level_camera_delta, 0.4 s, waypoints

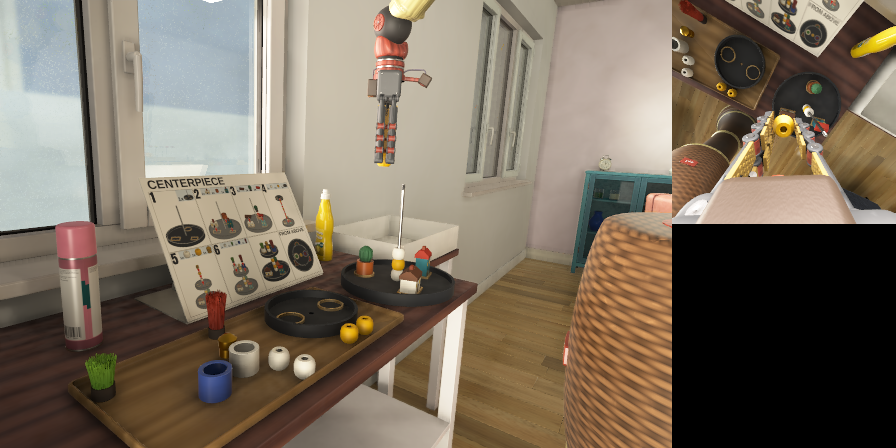R 113 15 959, 0 100 -1, 9 1 100, 31. Base. Camera 361, 1 19 98, 100 -4 0

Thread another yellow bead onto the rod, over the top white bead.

R545494582501521500498
